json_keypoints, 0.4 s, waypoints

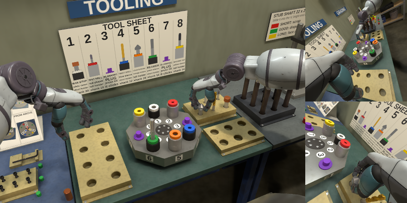R 855 -211 80, 0 -1 -100, 87 49 0, 22, tips 22 37 153, 34 80 155, 9 80 154. L 727 332 247, 0 1 -100, -53 85 0, 56, tips 21 -20 153, 34 -96 155, 9 -96 155. Base. Camera 64 318 766, 77 -29 -57, -37 -93 -4
{"right": {"points": [854.9, -210.1, 200.5, 836.7, -221.4, 80.5, 873.4, -200.6, 80.4], "thumb": [21.9, 37.4, 152.7], "index": [33.7, 80.3, 154.5], "middle": [9.1, 79.8, 154.4]}, "left": {"points": [726.8, 331.7, 367.4, 707.4, 364.7, 247.5, 747.3, 300.0, 247.3], "thumb": [21.0, -20.0, 153.3], "index": [34.0, -96.5, 154.6], "middle": [8.5, -96.4, 154.9]}, "base": [0.0, 0.0, 0.000]}

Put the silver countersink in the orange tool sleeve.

{"right": {"points": [854.4, -210.5, 206.8, 842.6, -218.2, 86.8, 866.4, -204.7, 86.7], "thumb": [23.4, 53.4, 147.7], "index": [32.5, 71.7, 152.4], "middle": [8.7, 70.2, 151.1]}, "left": {"points": [726.8, 331.6, 367.5, 707.4, 364.6, 247.6, 747.4, 300.0, 247.4], "thumb": [20.9, -20.3, 153.3], "index": [34.0, -96.3, 154.6], "middle": [8.5, -97.1, 154.9]}}
